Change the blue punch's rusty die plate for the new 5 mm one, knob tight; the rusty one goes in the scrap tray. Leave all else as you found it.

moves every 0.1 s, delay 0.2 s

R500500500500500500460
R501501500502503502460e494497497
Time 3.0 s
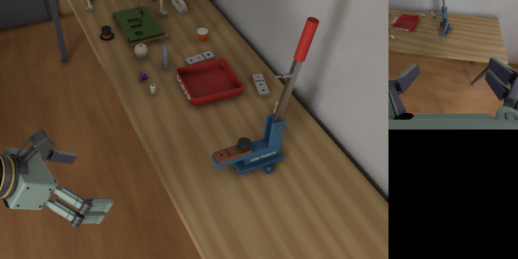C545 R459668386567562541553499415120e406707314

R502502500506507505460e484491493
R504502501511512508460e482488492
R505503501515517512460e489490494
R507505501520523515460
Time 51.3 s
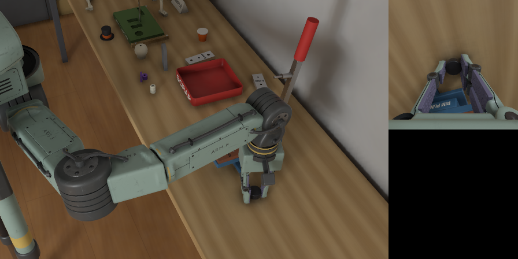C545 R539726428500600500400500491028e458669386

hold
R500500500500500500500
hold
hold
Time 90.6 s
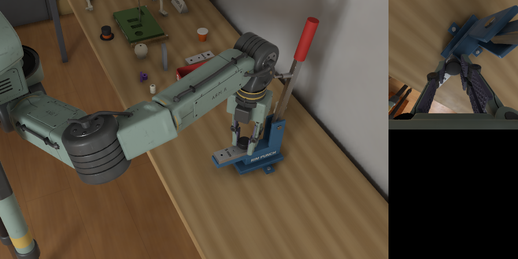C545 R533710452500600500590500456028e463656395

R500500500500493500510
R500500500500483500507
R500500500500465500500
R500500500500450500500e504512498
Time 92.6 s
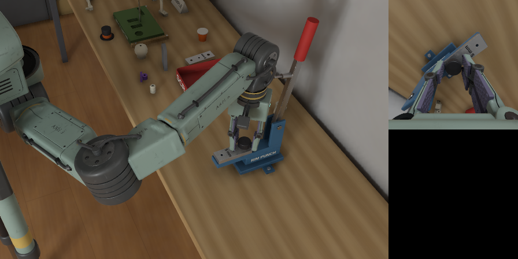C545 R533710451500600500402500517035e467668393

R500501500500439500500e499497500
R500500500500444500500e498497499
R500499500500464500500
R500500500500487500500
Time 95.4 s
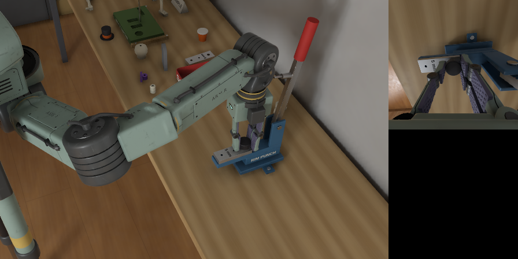C545 R533711451500600500598500520028e463656395

R500500500500536500500
hold
hold
R500500500500500500500
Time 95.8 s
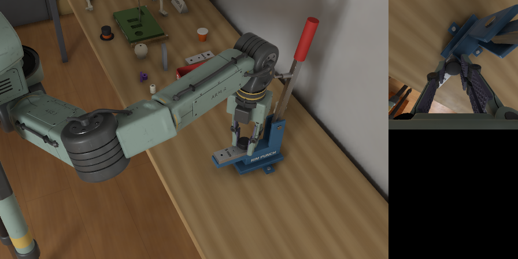C545 R533711451500600500590500456028e463655395

R501500500500499500510
R501500500500493500508e500499500
R500500500500484500500
R500500500500466500500
R500500500500450500500e504514497
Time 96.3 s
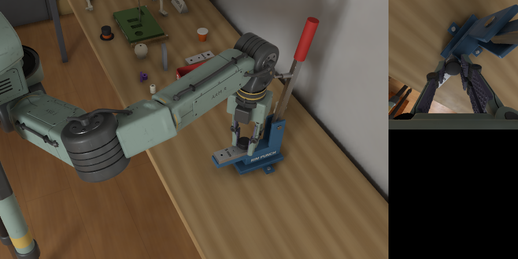C545 R533711451500600500591500459031e463655395

R500500500500443500500
R500500500500441500500e504514498
R500501500500439500500
R500500500500439500500e504514498
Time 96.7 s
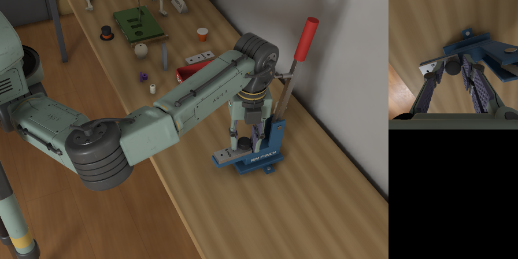C545 R533710451500600500598500522036e464660394

R500500500500440500500e504511499
R500500500500440500500
R500500500500441500500e504511500
R500500500500439500500e499498500
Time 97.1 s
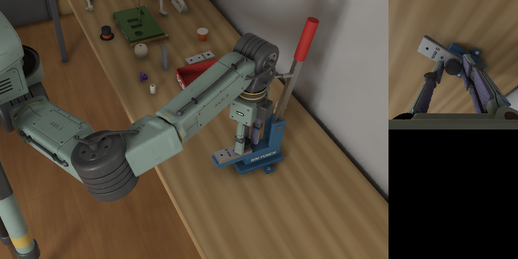C545 R533710451500600501544500590036e466665393

R500500500500439500500e498495500
R500500500500439500500
R500501500500440500500e501503500
R500501500500439499500e498494500
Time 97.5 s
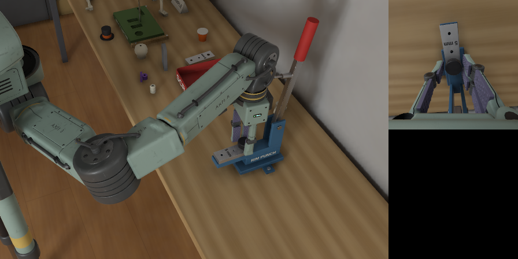C545 R533710451500600500460500592036e466667393

R500499500500440499500e499497500
R500499500500439500500e501502500
R500500500500439500500e499497500
R500500500500441500500e499498500
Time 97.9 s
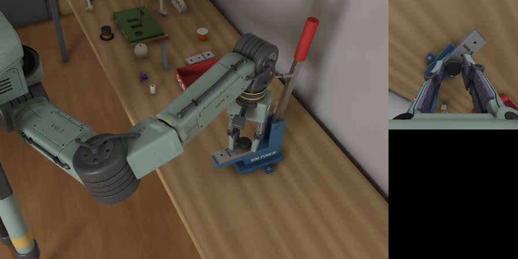C545 R533710451500600500404500528036e466667393

R500500500500439500500
R500501500500444500500e499498500
R500501500500464500500e496489500
R500499500500486500500
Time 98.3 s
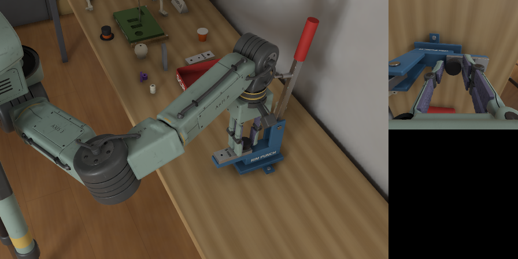C545 R533710451500600500418500443036e467668393

hold
hold
R500500500500502499486
R500500500500508499500
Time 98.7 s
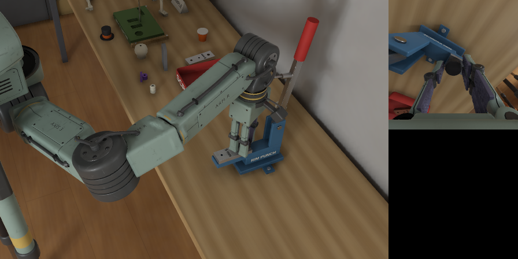C545 R533711451500600500440500420036e466666393

R500500500500528500500e497492500
R500500500500548500500
R500500500500558500500e496486502
R500500500500561500500
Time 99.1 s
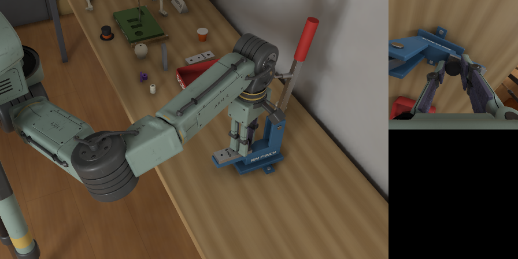C545 R533711451500600500426500432029e465664393

R500500500500561500500e496485503
R500500500500562500492
R500500500500561500500e499495501
R500500500500561500500
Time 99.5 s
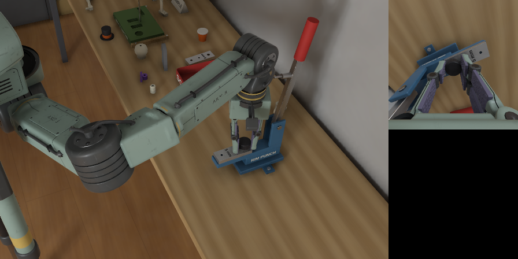C545 R533711451500600500401500513028e464659394

R500500501500561500500e501502500
R500500500500562500500
R500500500500561500500
R501500500500561500500e501502500
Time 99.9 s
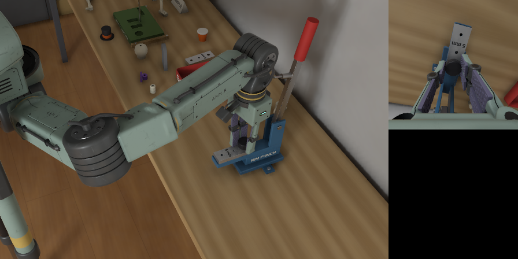C545 R533711451500600500449500586028e463657394

R501500500500562500500
R501500500500563500500e501504499
R501500500500561500500
R501500500500561500500
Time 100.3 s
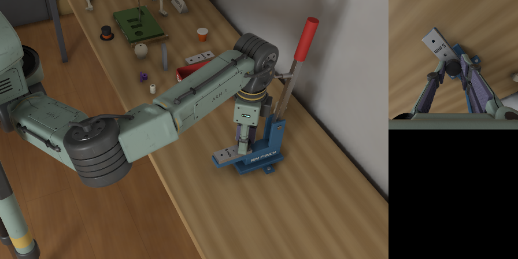C545 R533711451500600500535500594028e463657395

R501500500500562500500e499501499
R501500500500562500500
R501500500500562500500
R501500500500557500500
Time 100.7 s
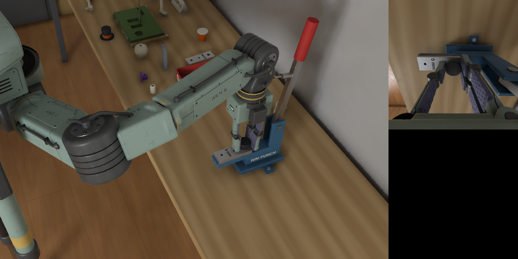C545 R533711451500600500595500532028e463656395

R500500500500537500500
hold
R500500500500502500500
hold
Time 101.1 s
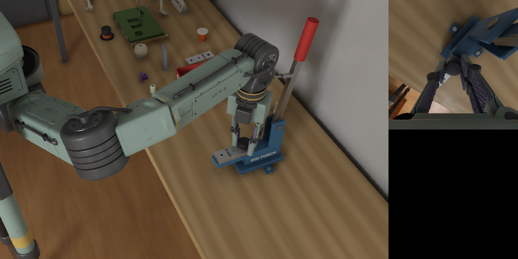C545 R533711452500600500591500458028e462654395

R500500500500499500510
R500500500500493500508
R500500500500484500500
R500500500500467500500
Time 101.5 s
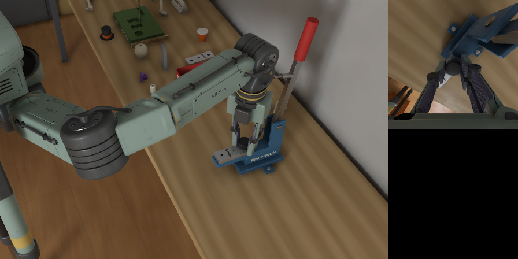C545 R533711452500600500590500457030e462654395

R500500500500450500500
R500500500500442500500e505516497
R500500500500441500500
R500500500500440500500e504513498
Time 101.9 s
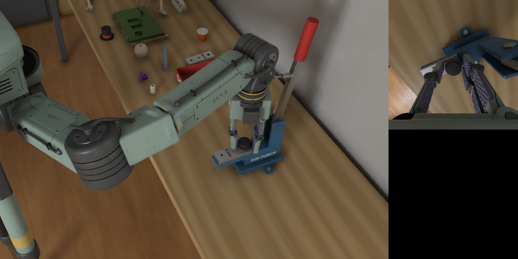C545 R533711451500600500599500511036e464658394

R500500500500439500500
R500500500500439500500e503510499
R500501500500440500500
R501500500500440500500
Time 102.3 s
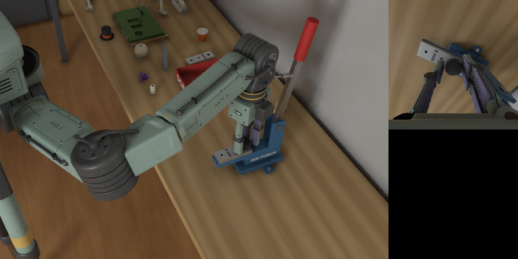C545 R533711452500600500555500584036e466665393

R500500500500441500500e500500500
R500500500500440499500e497491500
R500499500500440499500
R500500500500439500500e501503500
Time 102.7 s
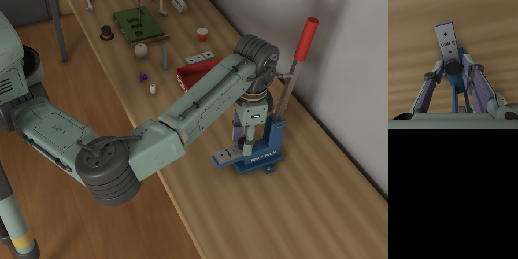C545 R533711451500600500470500596036e467668393

R500501500499441500500e499495501
R500500500499440500500e500497501
R500500500500439500500
R500500500500440500500e499497500
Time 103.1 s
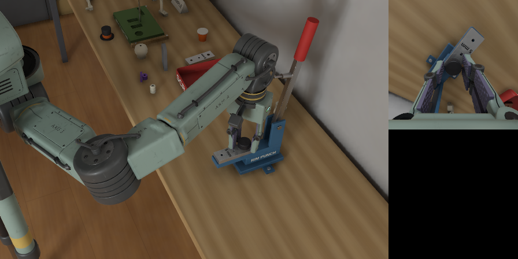C545 R533711451500600500407500538036e466667393

R500500500500440500500e498494500
R500499500500440500500
R500501500500444500500e501506499
R500501500500463500500e499497500
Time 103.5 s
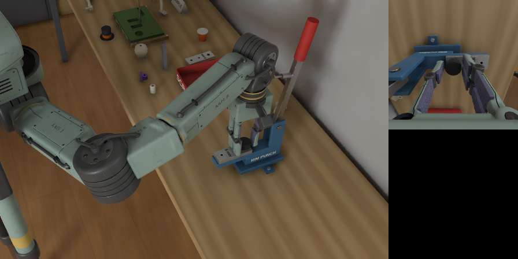C545 R533711451500600500412500453036e466667393

hold
R500500499500498500500
hold
R500500500
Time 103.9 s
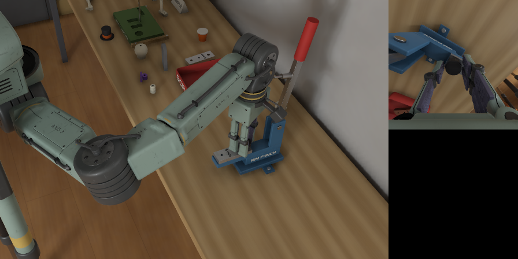C545 R533711452500600500440500420036e467667393

R500500500500501500486
R500500500500502500500
R500500500500507500500
R500500500500527500500e499494501
R500500500500548500500
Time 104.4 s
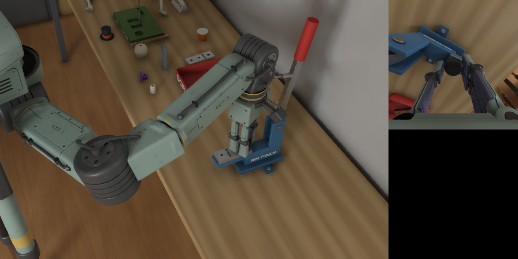C545 R533711451500600500439500421031e466668393

R500500500500559500500e496487501
R500500500500561500500e495483502
R500500500500561500492
R500500500500561500500e496485503
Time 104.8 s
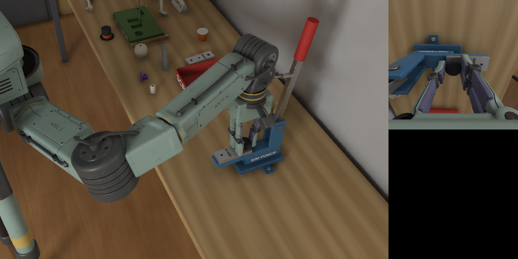C545 R533711451500600500405500469028e465664393

R500500500500561500500
R500500500500561500500
R500500500500562500500e500498501
R500500500500561500500
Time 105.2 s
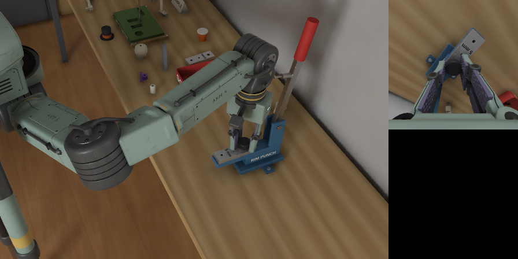C545 R533711451500600500416500555028e463658394

R500500500500561500500e501502500
R500500500500561500500
R500500500500562500500e501502500
R500500500500562500500
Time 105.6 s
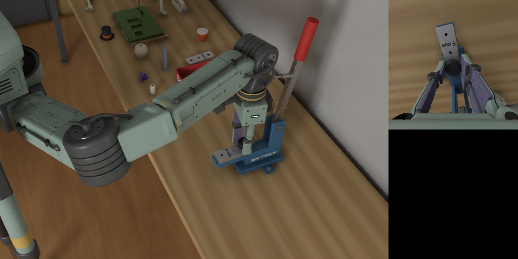C545 R533711451500600500490500600028e463657394

R501500500500562500500
R501500500500562500500e501502500
R501500500500561500500
R501500500500562500500e502504499
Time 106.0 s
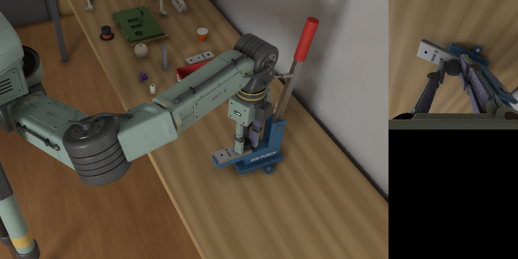C545 R533711451500600500572500569028e463656395

R501500500500561500500
R501500500500557500500
R500500500500537500500
R500500500500514500500
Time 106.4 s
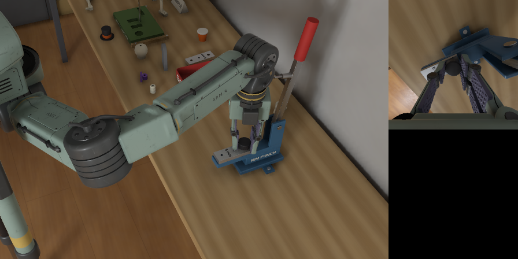C545 R533711451500600500599500487028e463657394

hold
hold
R501500500500493500510
R501500500500484500508
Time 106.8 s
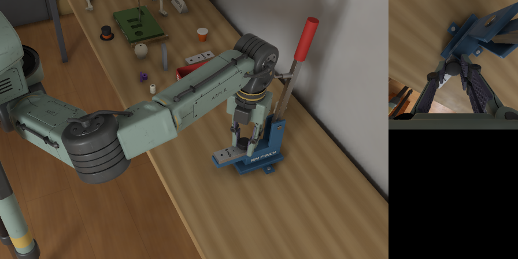C545 R533711451500600500590500456028e463655395

R500500500500467500500
R500500500500451500500e503512497
R500500500500443500500
R500500500500443500500e504514498
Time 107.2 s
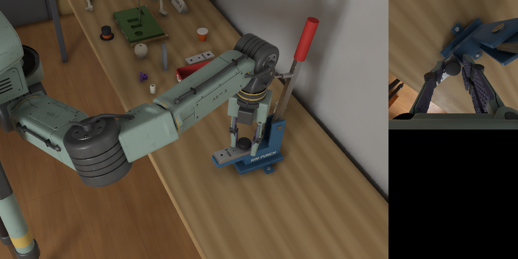C545 R533711451500600500598500479036e464658394

R500501500500441500500
R500500500500442500500e504512499
R500500500500443500500
R500500500499443500500e503509500
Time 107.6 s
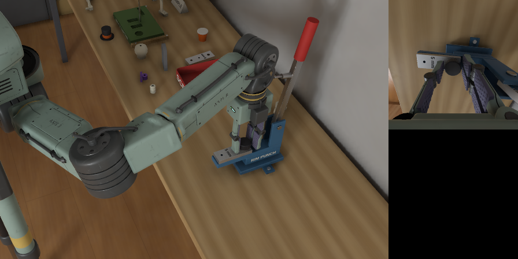C545 R533711451500600500581500559036e465664393

R500500500500443500500e502506500
R500500500500442500500e499497500
R500500500500443500500e499497500
R500500500500442500500
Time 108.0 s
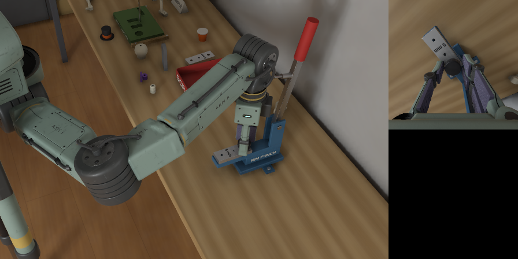C545 R533711452500600500509500600036e467668393

R500500500500443500500e501503500
R500501500500442500500e498494500
R500500500500443500500e499497500
R500500500500442500500e502506500
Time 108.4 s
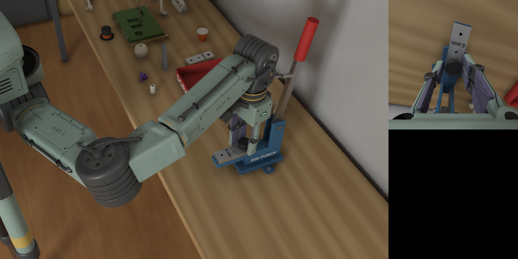C545 R533711451500600500432500573036e467668393

R500500500500441500500e499497500
R500500500500443500500e498495500
R500499500500442499500
R500500500500442500500e500504499
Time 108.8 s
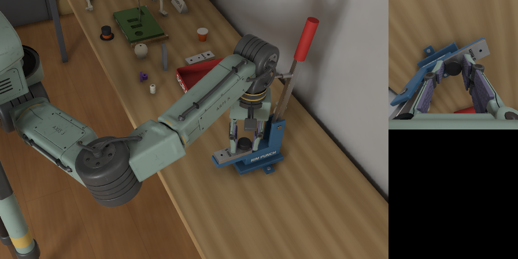C545 R533711452500600500400500497036e467668393

R500500500500442500500e498494500
R500500500500445500500e499496500
R500500500500465500500
hold
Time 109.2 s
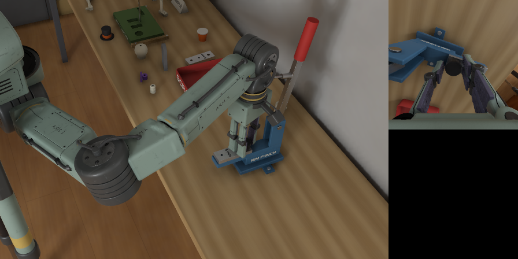C545 R533711451500600500436500424036e466667393

hold
R500500500500500500500
hold
hold
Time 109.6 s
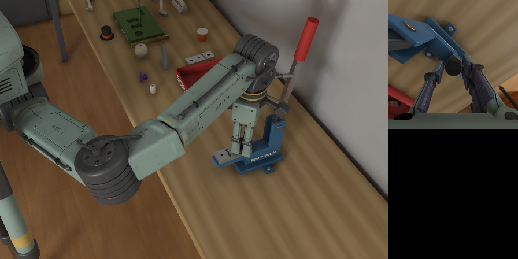C545 R533711451500600500462500407036e467668393

R500500500500502500464
R500500500500507500500
R500500500500527500500e497493500
R500500500500548500500
R500500500500559500500e496487501
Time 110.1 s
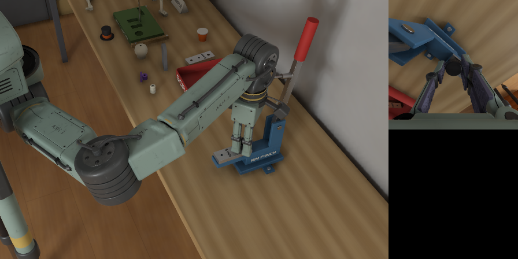C545 R533711451500600500454500411029e467668393

R500500500500561500500
R500500500500562500500e495484502
R500500500500562500500
R500500501500561500500e495483503
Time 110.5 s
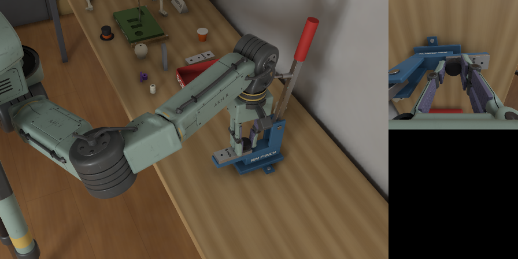C545 R533711451500600500403500476028e465663393

R500500501500561500500e498491502
R500500501500561500500e500498501
R500500501500560500500
R501500501500561500500e501501500
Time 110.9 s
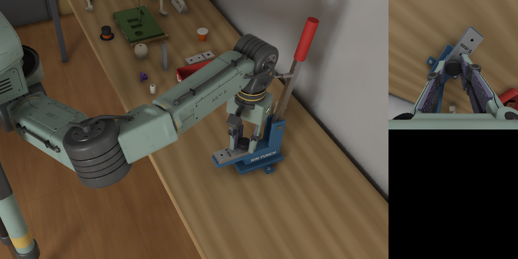C545 R533711451500600500420500560028e463657394

R501500501500562500500
R501500501500560500500e501499501
R501500500500561500500e501501501
R501500500500562500500
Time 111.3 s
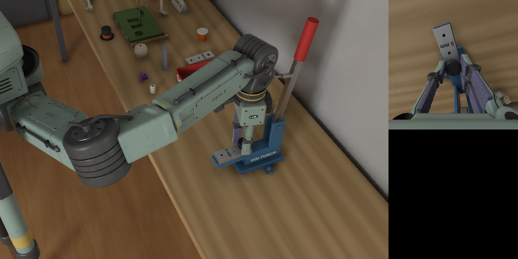C545 R533711451500600500496500600028e463657394

R501500500500561500500e502503500
R501500500500562500500
R501500500500563500500e501501500
R501500500500563500500e500500500
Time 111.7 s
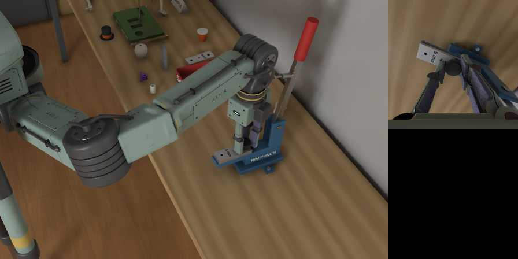C545 R533711451500600500575500566028e463657394

R501500500500558500500
R501500500500539500500
hold
R500500500500504500500
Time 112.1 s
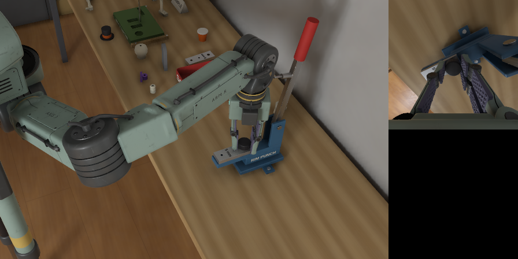C545 R533711451500600500599500489029e463657394

hold
hold
R501500500500509500500
R501500500500518500500
